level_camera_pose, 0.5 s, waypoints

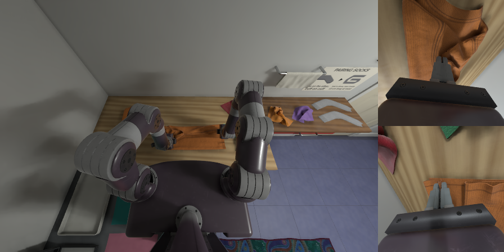R 243 821 429, 6 87 50, 1 50 -87, 7. L -109 816 355, 11 87 48, -4 -48 87, 2. Base. Head 0 60. Camera 1647, 1 87 50, 100 -1 0
R561705357506587550501550413007 L473704339511587548496452587002 B500500500 E500500

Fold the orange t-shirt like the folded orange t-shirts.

R561704356506587549501549413024 L472703338510587549497451587026
